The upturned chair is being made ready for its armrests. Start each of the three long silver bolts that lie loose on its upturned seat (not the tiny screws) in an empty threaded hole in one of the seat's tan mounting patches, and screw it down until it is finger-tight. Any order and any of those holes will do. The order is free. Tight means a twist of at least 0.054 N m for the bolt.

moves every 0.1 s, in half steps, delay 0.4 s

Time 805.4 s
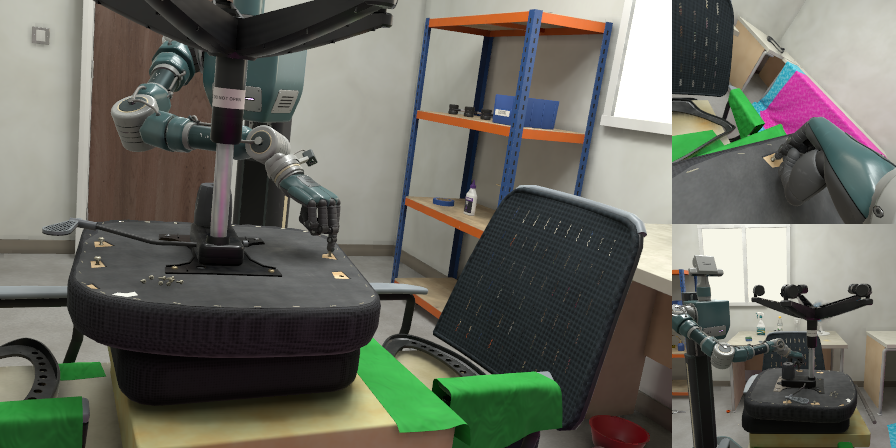C512 R503578566520597485576475440000t521544580i516557627m506544574r490541566l478539560e399537620

Ri503481493
hold
R490540504
R490534502i503479493
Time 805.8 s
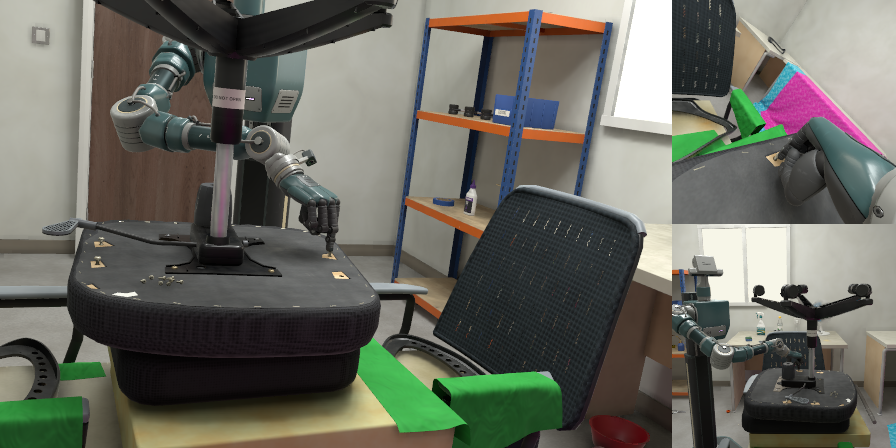C512 R503578566520597485576475441000t521544580i515558627m506544574r490541566l478539560e398537620

R492526503i503479493
R493520501
R493518501i503481493
R492518503
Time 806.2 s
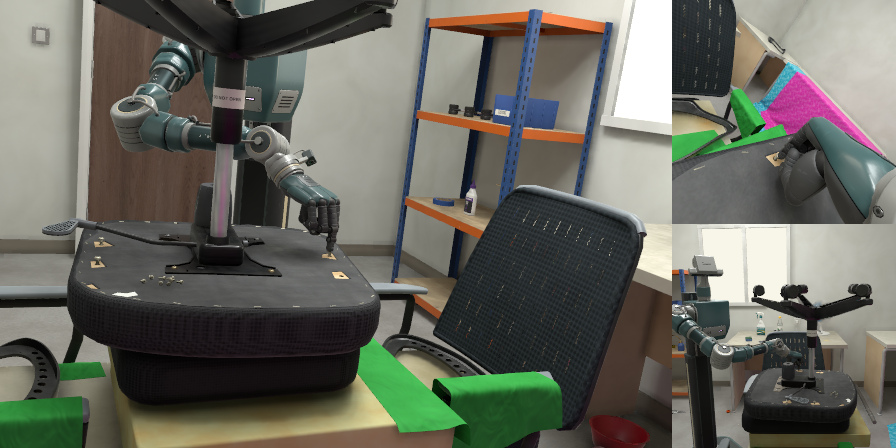C512 R503578566520597485577475441000t521544580i515559627m506544574r490541566l478539560e398537620

hold
hold
R497510497503502508500i503481493
R503502488
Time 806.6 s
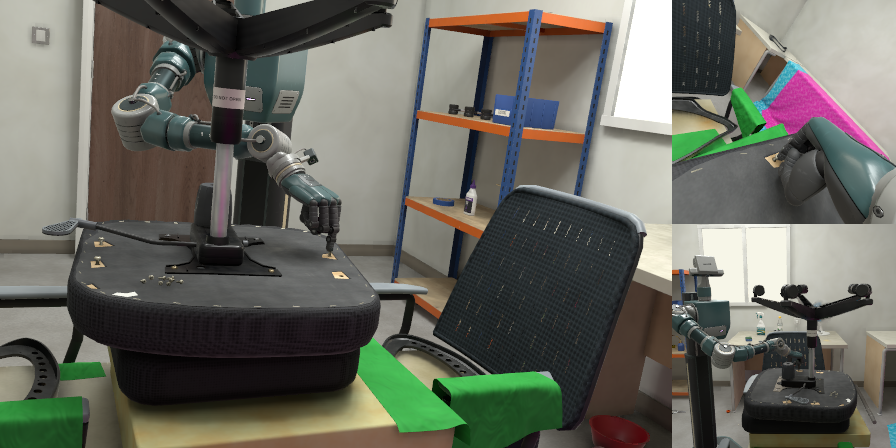C512 R503577565519597487577477440000t521544580i516557627m506544574r490541566l478539560e399536620

R502500490503500508500
R497502497i503485494
Ri502489495
Ri502489495
Ri501489495
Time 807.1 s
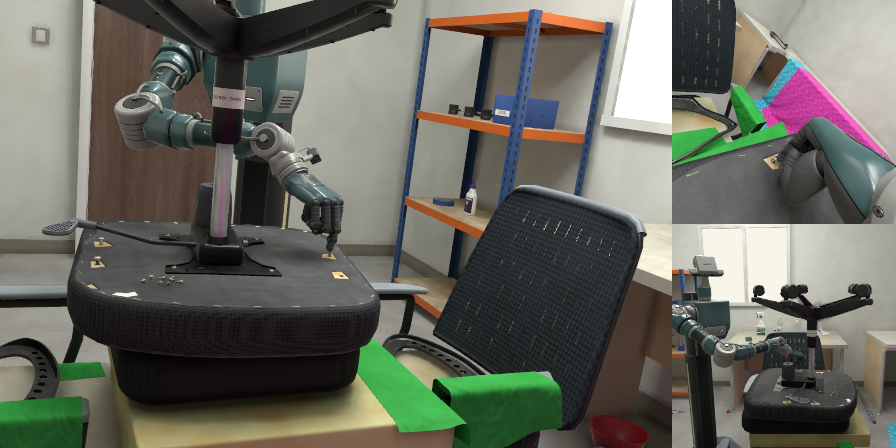C512 R504577564516598488577480440000t521544580i517550625m506544574r490541566l478539560e402534618

Ri501490496
hold
hold
R497500501i502489495
R501496498i502488495
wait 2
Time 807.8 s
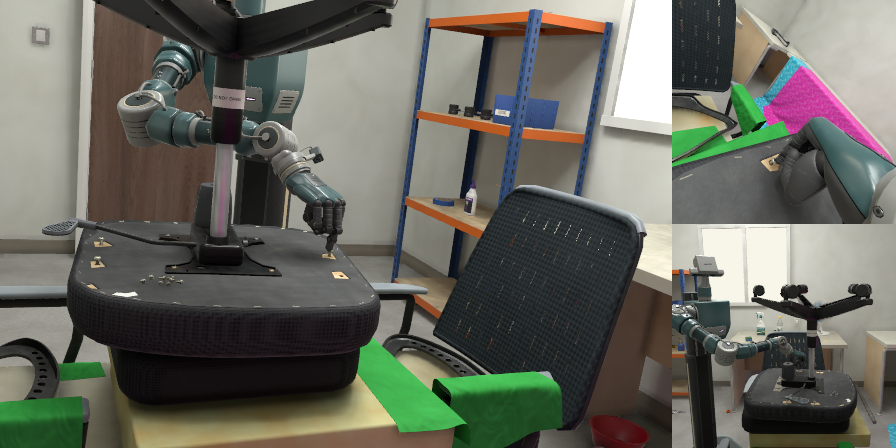C512 R504577564515598488578481440000t521544580i517549625m506544574r490541566l478539560e402534618

Ri502490495
hold
R499498502i499505502
Ri498510505
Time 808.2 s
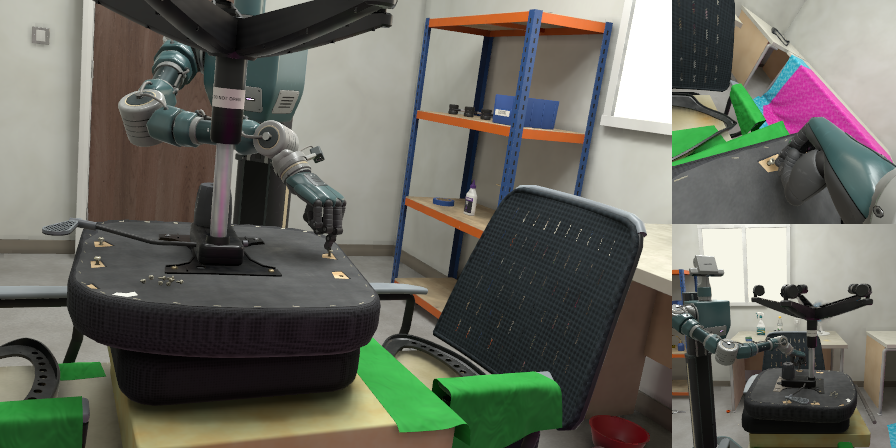C512 R504577563514598488577482440000t521544580i518544623m506544574r490541566l478539560e403533618

Ri498510505
hold
Ri500502501
hold
